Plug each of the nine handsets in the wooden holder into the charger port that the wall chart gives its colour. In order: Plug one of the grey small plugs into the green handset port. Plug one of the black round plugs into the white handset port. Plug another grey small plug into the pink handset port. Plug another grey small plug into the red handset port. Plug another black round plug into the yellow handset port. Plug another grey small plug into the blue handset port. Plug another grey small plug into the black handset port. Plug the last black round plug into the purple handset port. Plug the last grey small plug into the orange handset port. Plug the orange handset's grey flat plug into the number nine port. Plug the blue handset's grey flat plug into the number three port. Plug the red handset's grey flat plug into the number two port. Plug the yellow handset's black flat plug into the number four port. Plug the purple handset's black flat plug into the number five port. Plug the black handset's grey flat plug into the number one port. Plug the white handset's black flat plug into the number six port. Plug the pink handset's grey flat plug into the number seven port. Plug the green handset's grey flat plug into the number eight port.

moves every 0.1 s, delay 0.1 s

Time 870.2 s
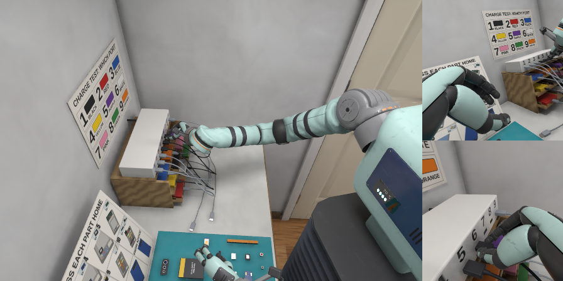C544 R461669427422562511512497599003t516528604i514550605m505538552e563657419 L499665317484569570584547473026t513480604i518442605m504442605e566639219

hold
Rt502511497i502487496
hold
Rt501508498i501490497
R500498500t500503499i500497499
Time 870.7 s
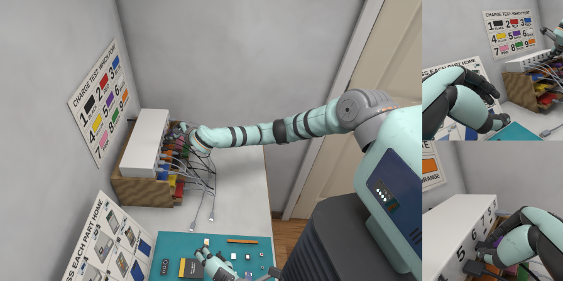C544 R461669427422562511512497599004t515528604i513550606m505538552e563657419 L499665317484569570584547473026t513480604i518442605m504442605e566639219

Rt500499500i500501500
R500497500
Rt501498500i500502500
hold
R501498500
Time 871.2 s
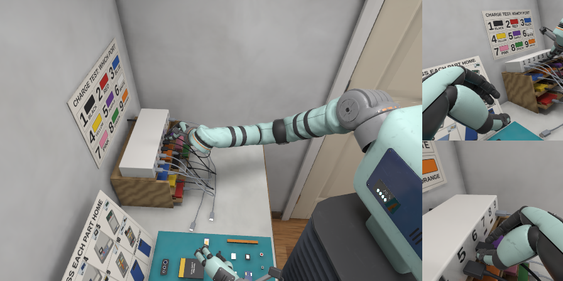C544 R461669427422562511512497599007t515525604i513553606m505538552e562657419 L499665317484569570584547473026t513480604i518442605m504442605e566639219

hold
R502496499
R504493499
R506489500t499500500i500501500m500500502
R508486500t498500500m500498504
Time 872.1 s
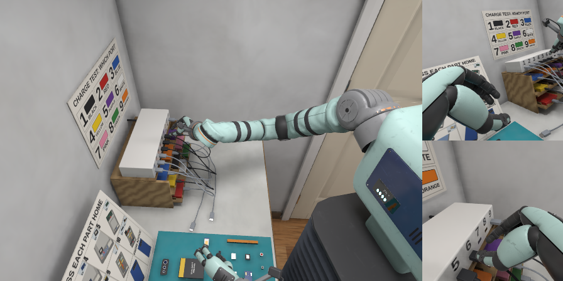C544 R467661426423563509508495600008t514525604i513554606m505537558e567655425 L499665317484569570584547473026t513480604i518442605m504442605e566639219

R527487481505487493500m500501503
R530487474506485492500t500499500
R530489470506485491500m500500502
R528492468506485491500
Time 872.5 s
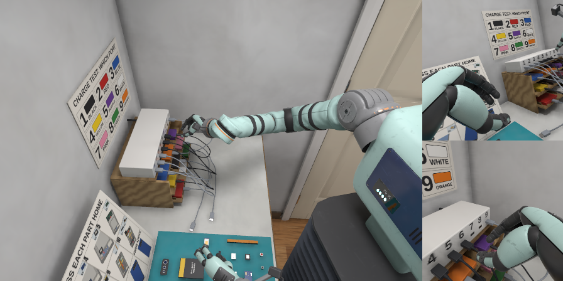C544 R479657417430571500487487598010t513524604i513555605m505537561e573651432 L499665317484569570584547473026t513480604i518442605m504442605e566639219

R525496469506485491500
R522498470506485491500m500500501
R522501470506485491500
R522503468506485491500m500500501
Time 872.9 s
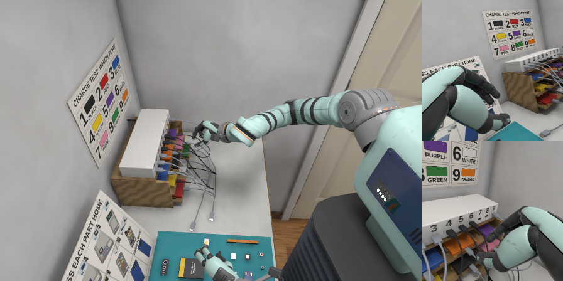C544 R489656403440580493464481591010t513523604i513555605m505537562e574647436 L499665317484569570584547473026t513480604i518442605m504442605e566639219

R521505466506485491500
R519507466506485491500
R517509467506485490500
R515511468505485491500
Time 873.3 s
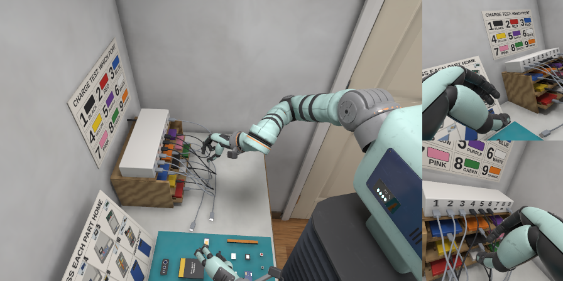C544 R498659389454588489442479579010t513524604i513555605m505537562e570644436 L499665317484569570584547473026t513480604i518442605m504442605e566639219

R513513471505485491500
R510514475506485491500
R505515479506485491500
R501516483505485491500
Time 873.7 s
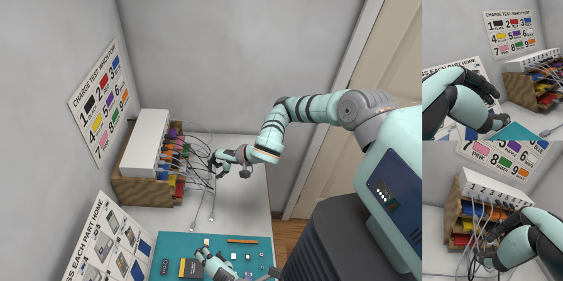C544 R503666377469594489424482562010t513524604i513555605m505537562e566645433 L499665317484569570584547473026t513480604i518442605m504442605e566639219

R498521486505485491500
R496527487506485491500
R495532488506485492500
R495535489505485492500
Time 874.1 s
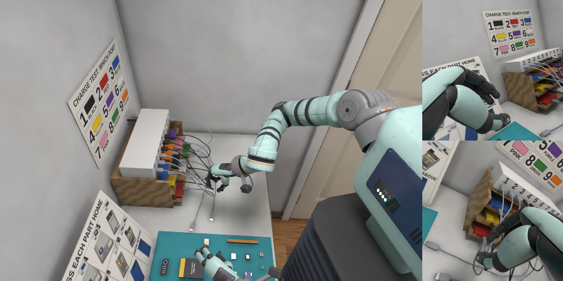C544 R502677371484598493410489541010t513524604i513555605m505537562e565649430 L499665317484569570584547473026t513480604i518442605m504442605e566639219

R496537492505485492500
R497537495505486492500
R499535499504490494500
R501531502502494497500
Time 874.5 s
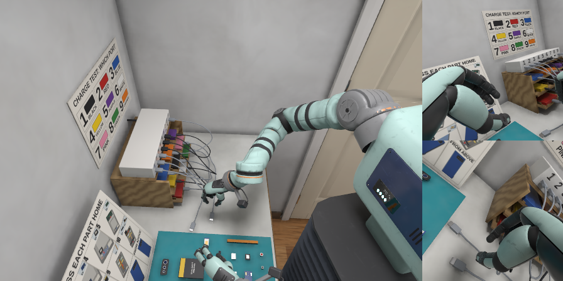C544 R500694369498600499402498521010t513524604i513555605m505537562e566653426 L499665317484569570584547473026t513480604i518442605m504442605e566639219

R502527505501497499500
R502522506
R502518507
R501513506
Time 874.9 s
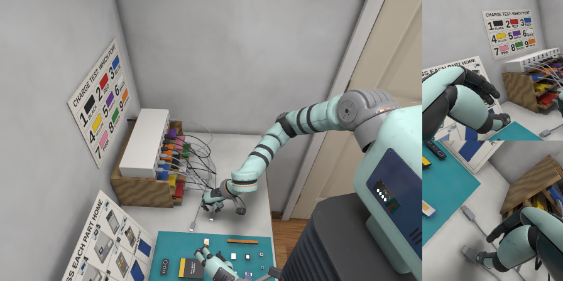C544 R501706371500600500401500517010t513524604i513555605m505537562e571656426 L499665317484569570584547473026t513480604i518442605m504442605e566639219

R501509504
R501505502
hold
hold
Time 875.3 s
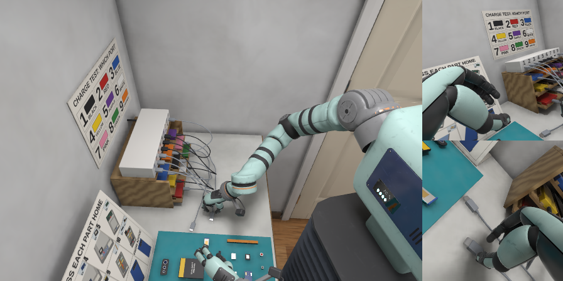C544 R501710373500600500401500517010t513524604i513555605m505537562e572657425 L499665317484569570584547473026t513480604i518442605m504442605e566639219

hold
R502499500
R502501500498501500500
R501502500
R501502500498501501500
